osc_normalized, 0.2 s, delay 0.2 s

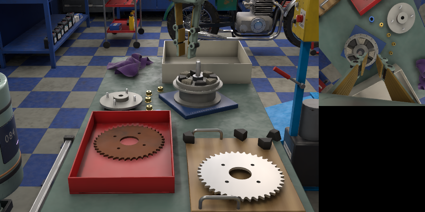R 672 248 180, -1 0 -100, -77 64 1, 32. Camera 635 -1069 561, -4 91 -41, 100 4 -1

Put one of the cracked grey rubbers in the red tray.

[0.001, -0.001, -0.172, -0.002, 0.008, 0.015, 0.63]
